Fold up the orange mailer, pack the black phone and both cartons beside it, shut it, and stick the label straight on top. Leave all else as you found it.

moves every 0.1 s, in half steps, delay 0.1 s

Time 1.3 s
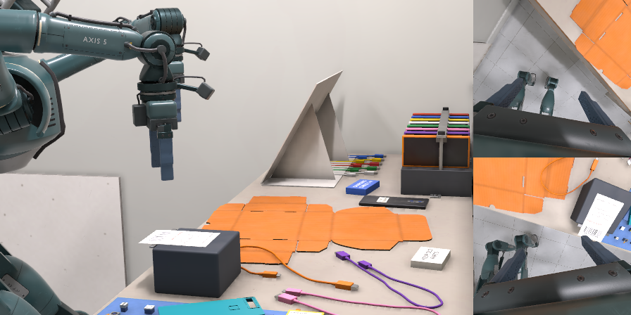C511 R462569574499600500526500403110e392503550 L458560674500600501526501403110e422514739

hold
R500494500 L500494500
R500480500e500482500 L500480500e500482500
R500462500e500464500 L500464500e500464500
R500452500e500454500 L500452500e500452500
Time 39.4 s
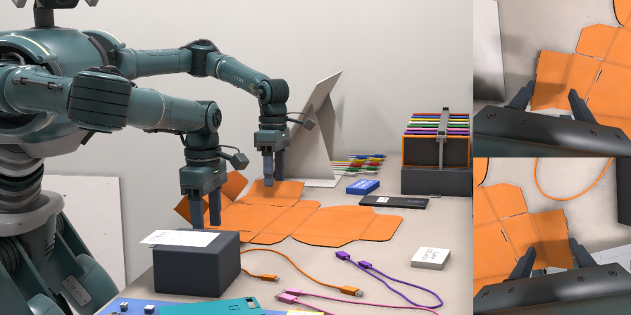C511 R481600591502600505463505407066e447531522 L515601683498600496464495407066e472529743

R514470536 L484472464
R513478533 L486480466
R504490510 L494492489
R493504484 L505504515
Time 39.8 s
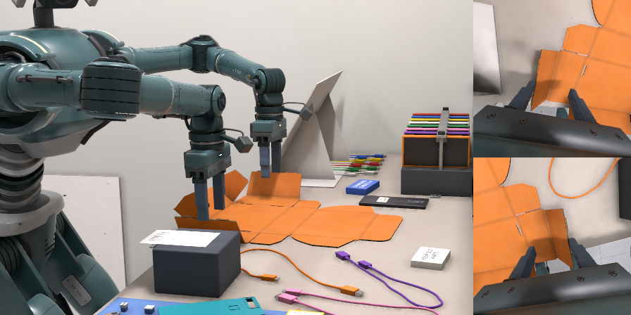C511 R483594597502600505463505407065e451527526 L513595678499600496464495407065e473526742

R485524462 L513524538
R483540457 L517540543
R489556470 L513556531e495516507
R496558490 L504558510
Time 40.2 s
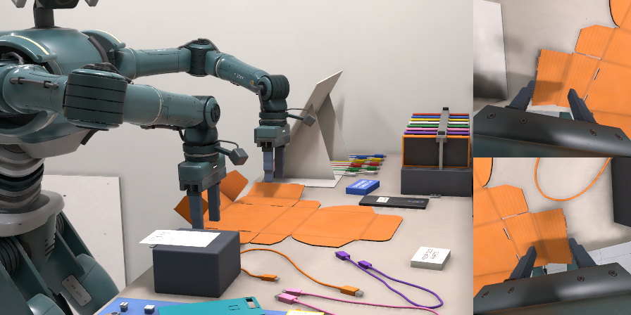C511 R480600589502600506463506407064e446530521 L516601685498600494463494407064e471529744

R503538510 L497538490
R507510520500500500488 L492510482500500500488
R507488516 L493488484
R506476513501500498479 L494478487498500499474
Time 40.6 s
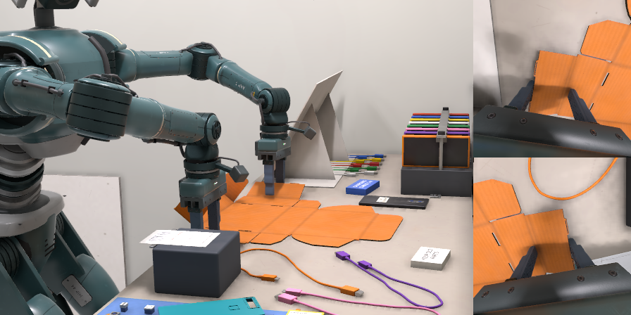C511 R480606590502600505463505407058e447534522 L516607685498600495464495407062e472531743

R508472518 L490478481
R510476523505500498480 L488480476497502503479
R511482526 L487486473
R510484523505500498482e513486512 L491484479497500503483
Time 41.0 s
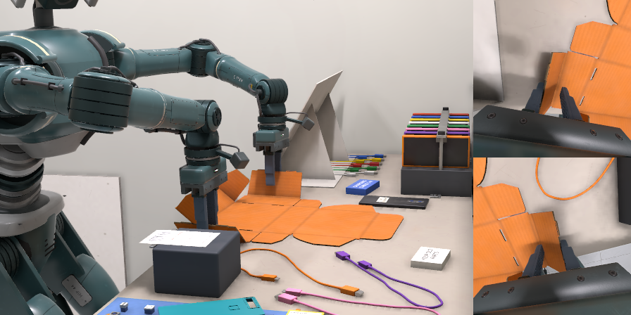C511 R481601592502600505463505407030e448531523 L515602682498600495463495407029e472529743

R507484516510500496500e495490496 L494482487490500503500
R503486508516500493479 L498486495485500505480
R501492503513500494500 L501492498488500504500
hold
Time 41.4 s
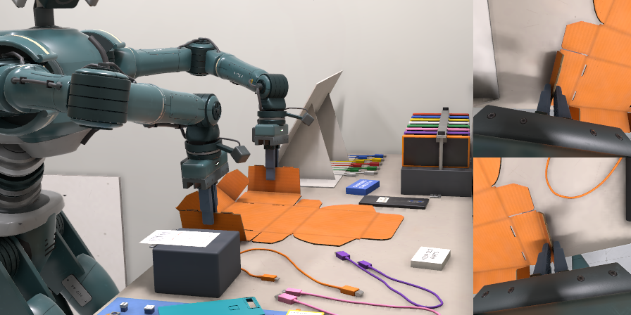C511 R482597595505599512464513408006e447530522 L514599680496599488464488408003e471528744

L500500500
L499498502500500500500
R500492500 L498490499
R501478503 L497478497
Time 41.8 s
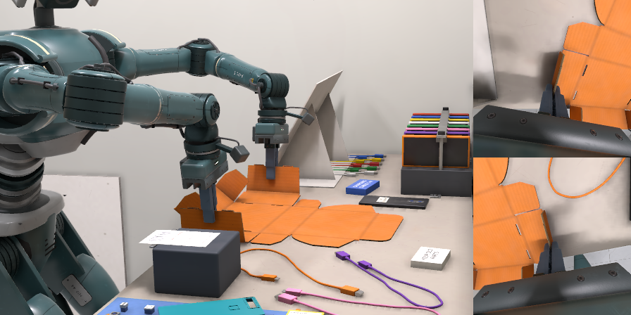C511 R482597595506599514464515408002e446530521 L514598680495599486464485408002e471528744

R504462510 L496464490
R509452521 L493452480
R514448534 L487448467
R518452542 L483452457
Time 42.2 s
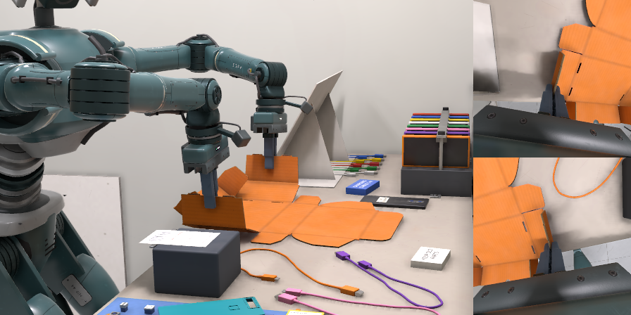C511 R483589597505599512464513408002e447527523 L513590677496599487464487408002e471526744

R520462547 L481464451
R519474549 L481474451e515482478
R517484543 L482484458499502502500
R512492529503502499540 L488492471499502502540
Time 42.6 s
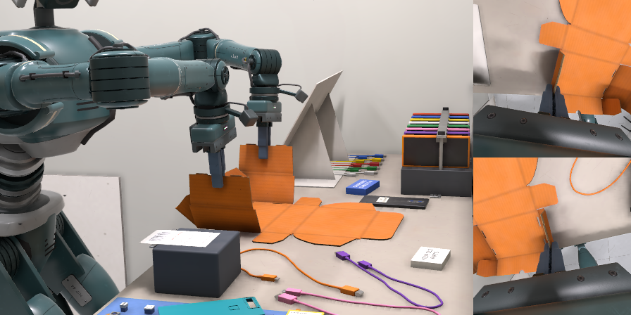C511 R487582606505599512464513408002e454523530 L509584668496599488464487408002e474522740

R502502501503502499540 L498500499497502501540
R491508475503502499540 L510506528497502501540
R484514459501500498540 L517514543499500502540
R490520455500500500540e471504469 L525518540500500500540
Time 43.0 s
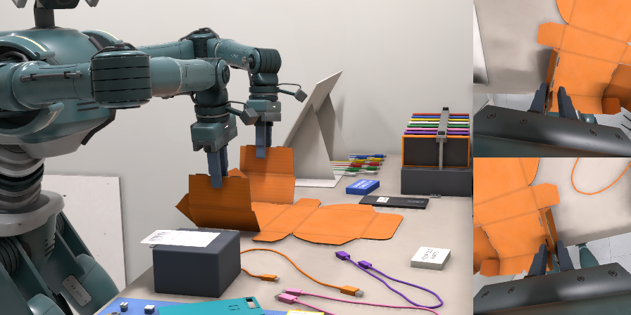C511 R486582605505599513463514408025e454523530 L510584669495599487463486408027e474522740

R535514456499500502540 L556512505503500499540
R587502462497500503540 L590502469503500499539
R609514475495500502532 L597514442504500500500
R601538489495500502500 L582538436505500498500
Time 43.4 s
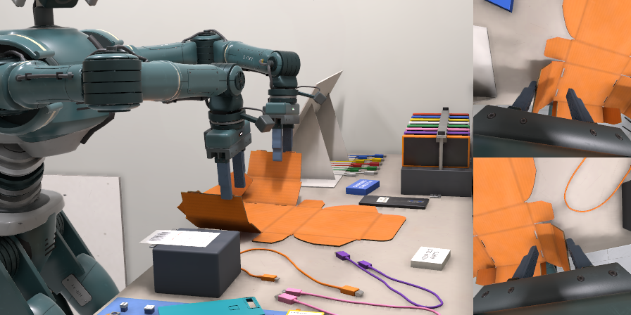C511 R497584597504599512463513408061e452524527 L523586668495599488463487408063e477523735

R568574503493500501500 L548576450506500496500
R533602509493500501500 L521602470506500496500
R510602508 L503602486506500496500e509536473
R502580505496500500500 L500580496
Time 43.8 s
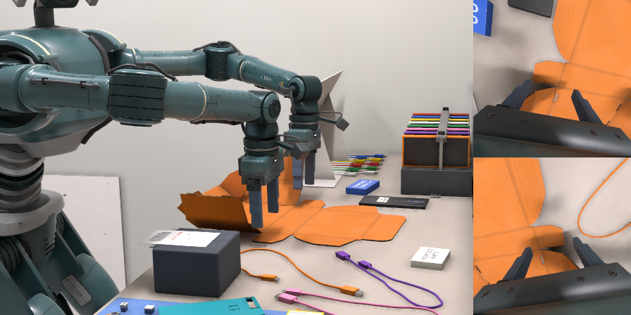C511 R509601597502600508463508407080e459531536 L532602660496600493463492407080e485530720

R499544502 L500544500
hold
L500512500500500500500
hold
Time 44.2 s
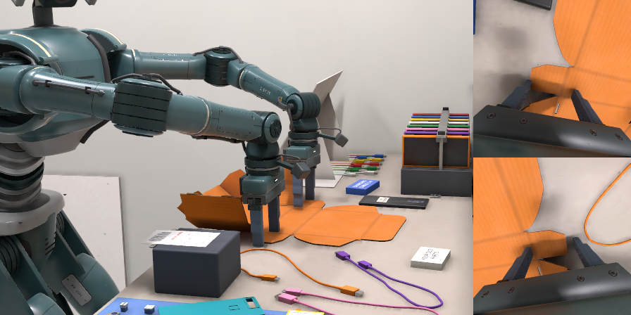C511 R509608597503600505463506407080e461536539 L531609659498600494463494407079e486533717

L500512500499500502500
hold
hold
R500488500 L499492502
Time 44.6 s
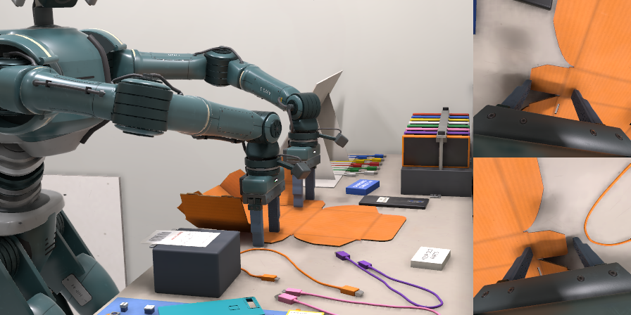C511 R509608597502600505463506407080e461536539 L531609659498600495463495407079e486533717

R501472503 L502476501
R507468509503502499500 L512470503497502501500
R509482515501504498500 L521482506498504499500
R509504510500504500500 L517504505
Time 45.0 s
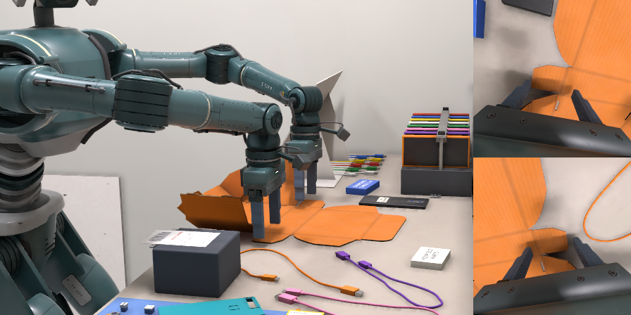C511 R510603599503600506462507408080e461534539 L533605660498600494462494408080e486531717

R505520504 L507520503
R500528500 L500526500
R500528500 L500526500
R500518500 L501518498
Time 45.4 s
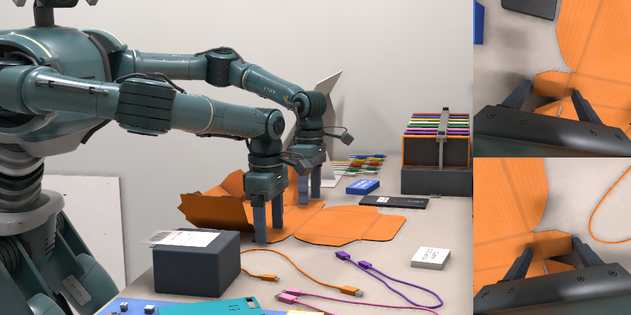C511 R511607599502600506461506408080e462535540 L535608660498600494461494408080e486533716

L500508500
hold
hold
R503506508 L497506492
R505504515 L494502487
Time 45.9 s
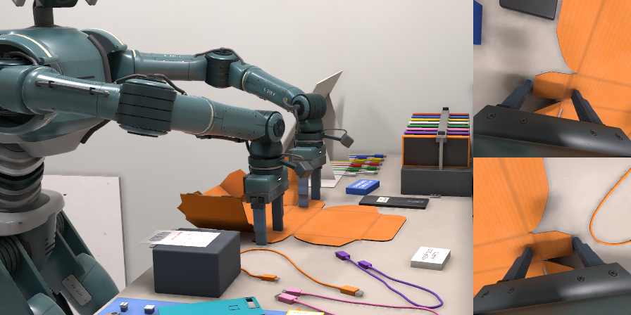C511 R511608599502600505461506408079e462536541 L535609660498600495462495408079e486534716

R505502515 L495502485
L497500490
R503496510e503494503 L499496493
R501490507e502490501 L499488493
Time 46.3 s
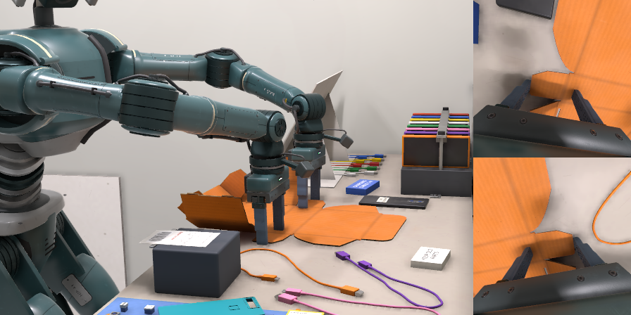C511 R511608600502600505461506408081e463536542 L534609659499600496462495408081e486534715

R503480508e502486501 L497480492497502501500
R503472510 L494472489
R505468515 L491468484
R507464520 L491464479
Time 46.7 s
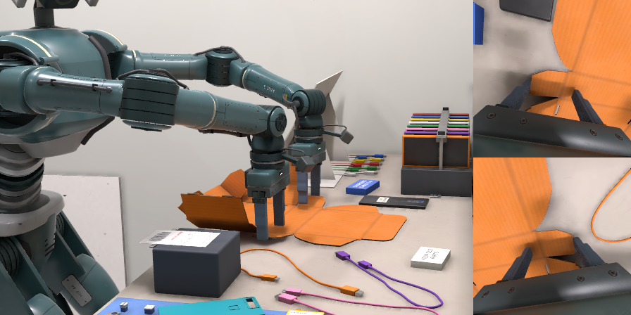C511 R512605601502600505461505408081e463534542 L534606659498600496461495408081e486532716

R510462528 L488464471
R513464533503500497500 L486466466495502502500
R517468539511500494500 L483470461487502506500
R517472543520500493500 L481472456479500509500
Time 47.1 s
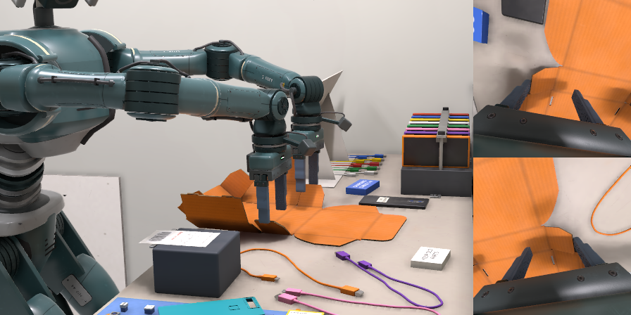C511 R513597604502600505461505408081e464530545 L533598656499600496461495408081e487529715

R517478543525500491500 L480478453474500511500
R518480542528500490500 L478484452471502512500
R518488542529500488500 L479494455471502514500
R517496537526500489486 L482504460471500514486
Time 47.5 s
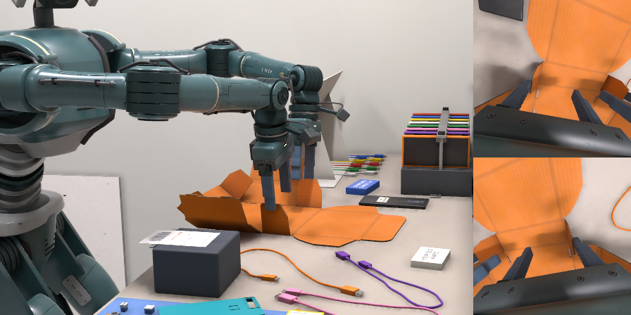C511 R516592613508598520462522410080e464531544 L530592647493598481462480410080e486529715

R512510529521500491500 L486520471477500510500
R508522518513500494477 L490532481484500507481
R505534509 L495546491e497522501
R503542503503500499487 L499550497497500503491e500520496
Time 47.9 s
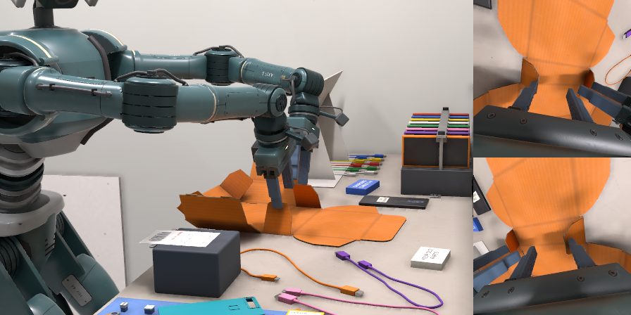C511 R519593619515593534463537415058e463535543 L527593641486593467463464414054e486534716

R498544499500500500500 L502544501500500500500
R498540495497500501500 L501538503503500499500
R499532497495500502500 L501532503503500497500
R500522500495500502500 L501522503503500497500
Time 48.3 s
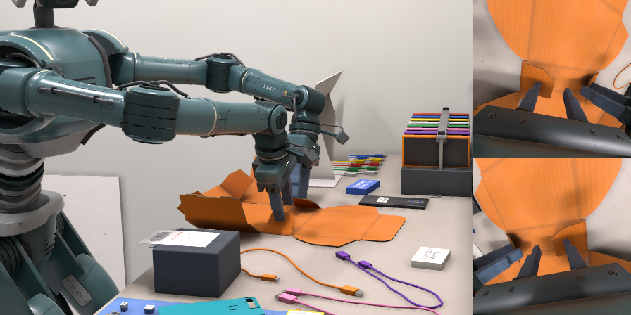C511 R519601619515593534463537415045e463539543 L526603641486593467464464414045e486537715

R500512500 L500512500
R499504497497500501500 L501502503503500499500
R496492490493500508500 L504486512507498492500
R493478480487498516479 L509472525512498486485
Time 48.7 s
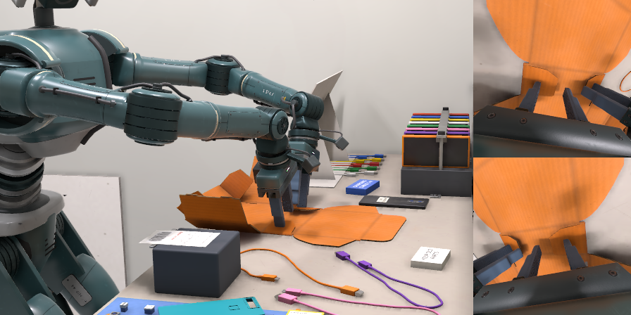C511 R519604619514594532463535414045e464540545 L527605641487594468463466414045e486538714

R490472472485498522500 L509470536516498481500
R487476469483498526500 L508478544518498477500
R484486464481498525500 L503490546519496475500
R483492461481498525500 L496498548518496477500
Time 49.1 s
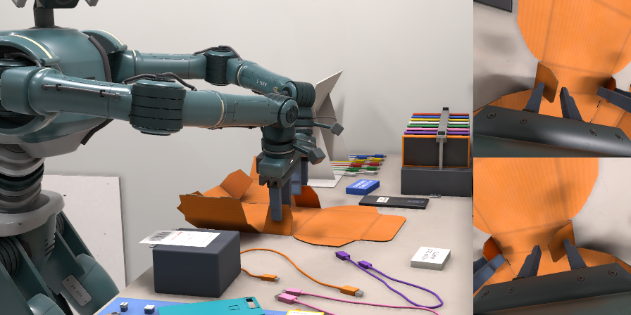C511 R517599614500598522460520410045e466536548 L528600648500598478461480410030e485532719

R484502464482498523500 L483508543517498479500
R487510469485498520500 L473512534516498483500
R490510481491498511500 L479508520511498489500
L491502507
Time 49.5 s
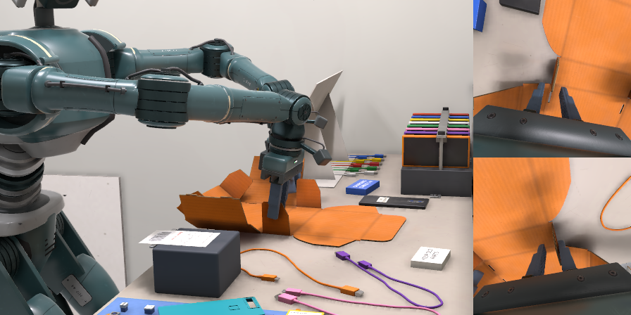C511 R514599607483598510460503408024e467535552 L525601657516598490461497408030e482528726

hold
hold
hold
hold
L501500498
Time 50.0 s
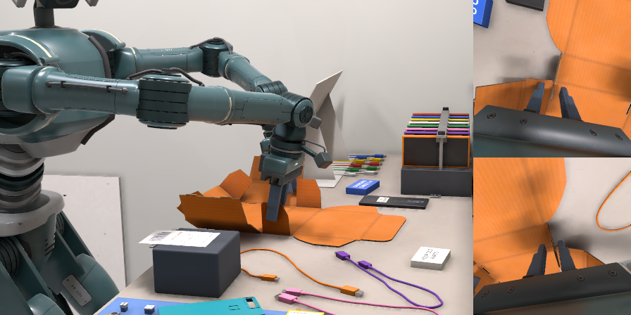C511 R513600606482598509461501408024e467535552 L524601658518598492461500408030e482528727

R500500500499500502476 L500500496
hold
hold
R500500500
hold
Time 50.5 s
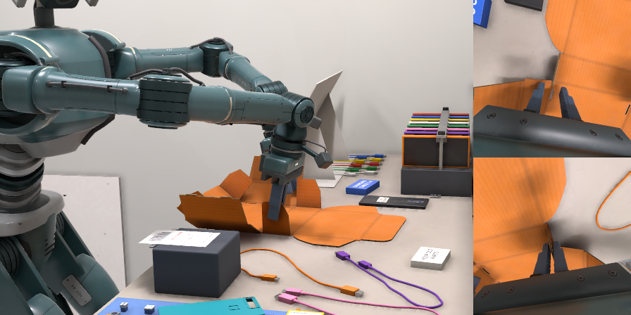C511 R513600606481598508461500408004e468535552 L524601657518598492461500408030e482528726

hold
R500500500499500497500
R497500501497500490500
R495500502493500480500
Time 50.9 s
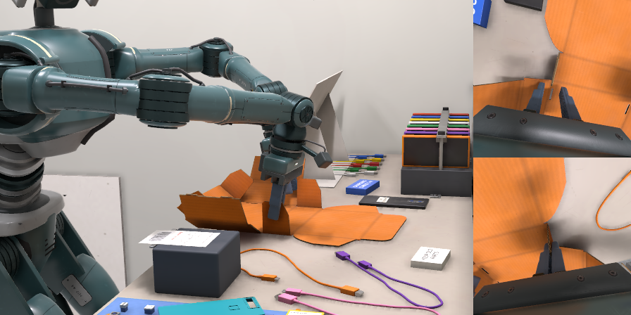C511 R513600606482598508461500408002e468535552 L524601657517598492461500408030e482528726

R492498503486500466500
R490496504481498456500
R485498505477498445500
R482498508475498440500
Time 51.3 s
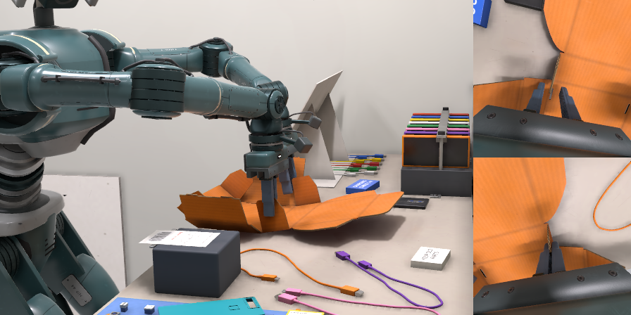C511 R511598607507600497461500408003e466530548 L524601657518598492461500408030e482528726

R479500509475498438500
R479502509476498443500e511480526 L500500500500500500486
R482504508480498453500
R486504507486498466500 L502500501500500500470
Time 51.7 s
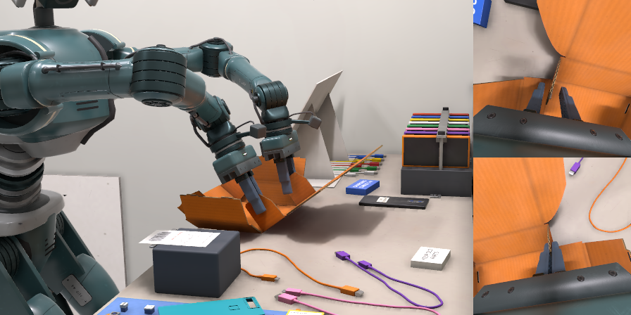C511 R507598608547586480461500408002e466525549 L524601657518598492461500408025e482528726

R491504505492498482500
hold
R499504502500500500500 L500500500
R500504500
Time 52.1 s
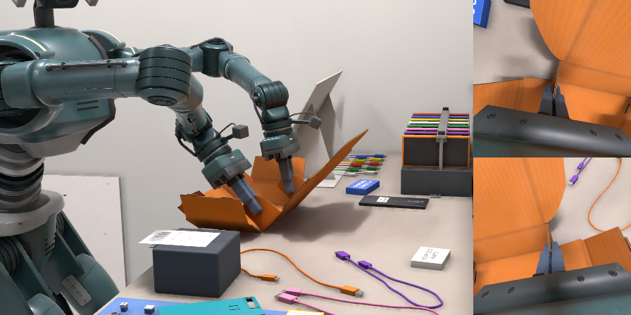C511 R506598609557579476461500408002e468525553 L524601657517598492461500408002e482528726

R506504496500496500500 L502500494500496500500
R514504486500494500500 L504500491500492500500
R526504474500488500500 L507500481498488499500
R536504463497484501500 L509500473498484499500
R543506457499482502500 L511500468498482499500
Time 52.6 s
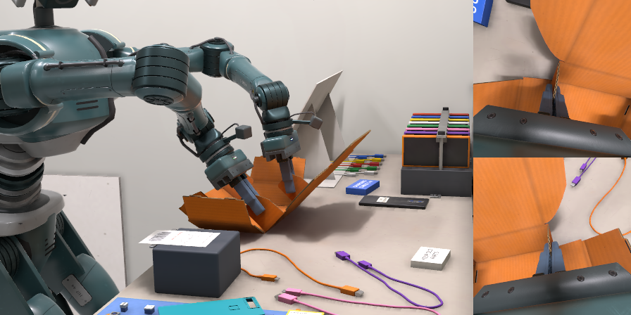C511 R508598607558579479465501406002e467524550 L525601655518598494465500406002e483528724

R546506456499480502500 L510500465498480499500
R546506456500480500500 L509502467498480499500
R540506460498482499500 L508502469499482497500
R532506470497488501500e488500482 L507502477499486497500e508494475
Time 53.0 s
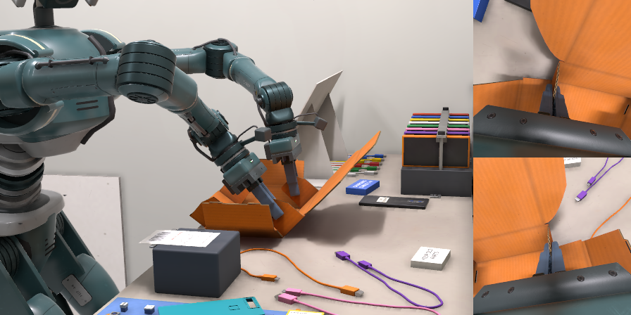C511 R517598598560579488479501402002e462522541 L527601649518598496478500402002e486528717

R522506479497492501500e492498488 L506500485498490499500
R512506487 L504500491
hold
hold
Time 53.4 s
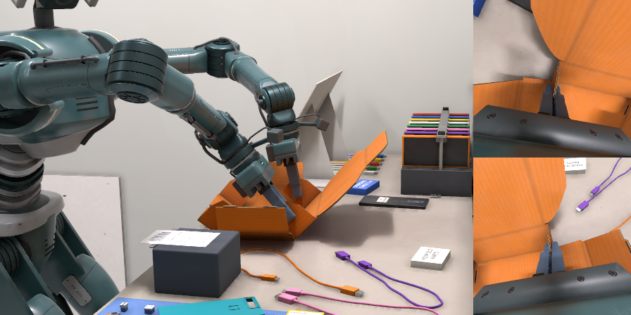C511 R521597594561579492486501401002e459521537 L527601645518598497485500401002e487527713

hold
L504500501500500504509
L504500500501500509500
L506500500501500513500
L504500501501502513509
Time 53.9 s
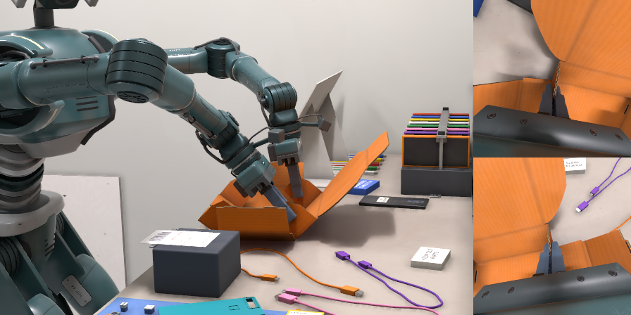C511 R521597594561579492485501401002e459521537 L528601645516599498485500401003e487528712

R501506498498498499500 L504500501
L502500501501500503500
hold
hold
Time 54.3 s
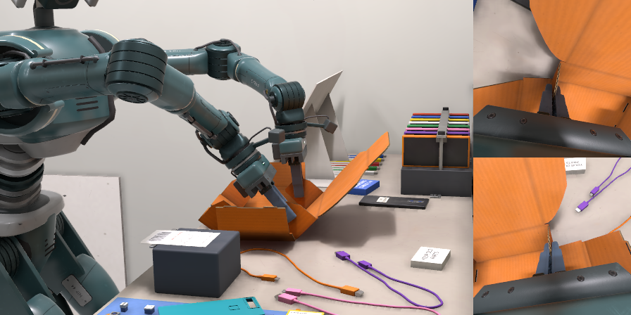C511 R521597594561579492485502401002e459521537 L528601645510599498484500401003e488528710

hold
L502500501500500500490
R501506498498500499514
hold
hold
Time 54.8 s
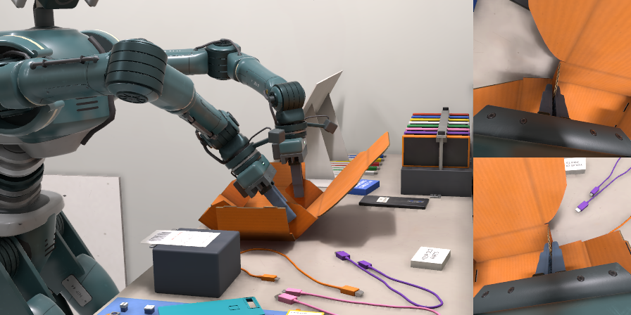C511 R521598594561579492485501401007e459521537 L528601645510600498484500401002e488528710

hold
R493496501498500499520
R458480509499500497500 L498504499497500490500
R418464517500500496500 L496506500497500481500
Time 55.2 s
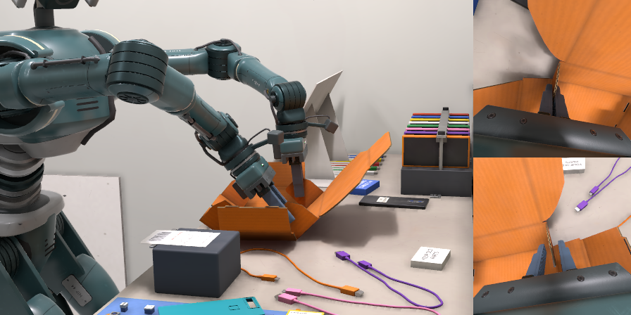C511 R520598594561579491485500401029e459522537 L528601645510600499484500401002e488528710

R387470519499500493500 L493508501495498474500
R378492520499502493500 L493508501496498473500
R387518519500502494500 L492508503496500473500
R409532517500502494480 L492508503496500473500
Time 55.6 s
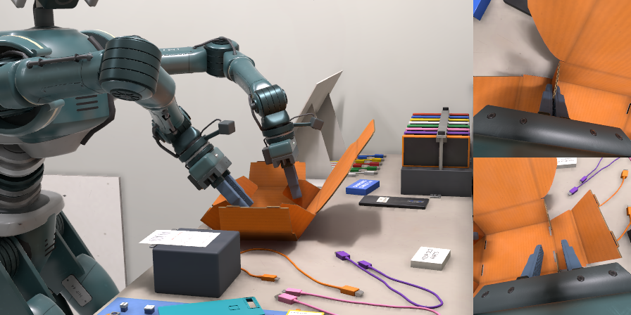C511 R497593598565576490485500401036e457520535 L527602646528596496484500401002e487527715

R446526511 L494508504496500477500
R480512503498500499466 L496508500497500481500
R498502499500500500500 L496506500498500488500
hold
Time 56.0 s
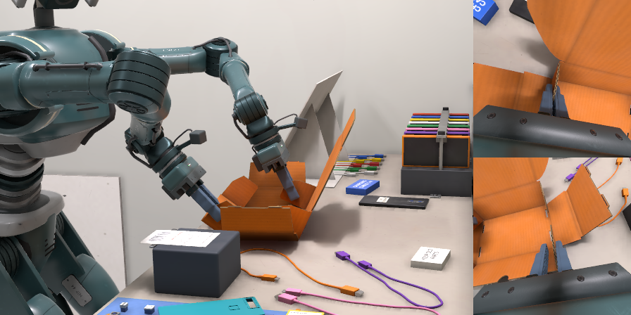C511 R488598599566574490484500401012e460525537 L526602646543590493484500401002e486527718

hold
R502502501501500503500
R507504499500502515500
R512508496503502531500
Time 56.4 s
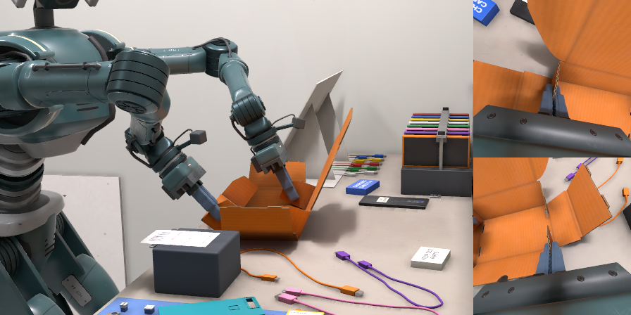C511 R488597599565575491485501401002e460525537 L526602646544590493484500401002e485527719

R520512493506502554500
R525516491508502572500
R525522491510504582500 L498508499499500493500
R523526490510504582500 L496512500499500482500
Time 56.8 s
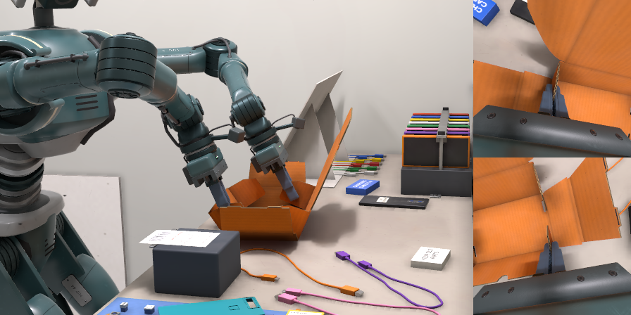C511 R492597599530595496485501401003e456519533 L526602646544589493484500401002e485527719

R517528494508502570500 L494514504495500470500
R512528496506500554500 L492516503494500461500
R503522497503500529500 L492516503495498459500
R499518497500500511500 L494516504495498464500
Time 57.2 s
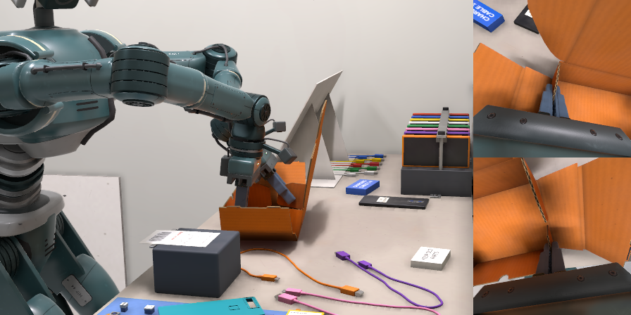C511 R496599598485599504484501401002e460523538 L524604646565575489484500401002e485531721

L497512503496500473500e501520492
L497512503497500481500e504504484
hold
L497516503498500488500
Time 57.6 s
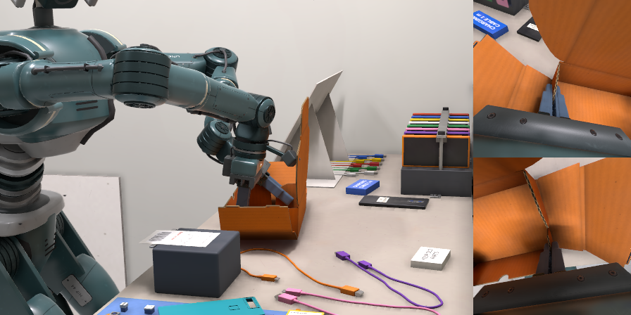C511 R496599598485599504484501401002e461524539 L523604646575565487484500401003e485533720

hold
hold
R496516499499500504520
hold
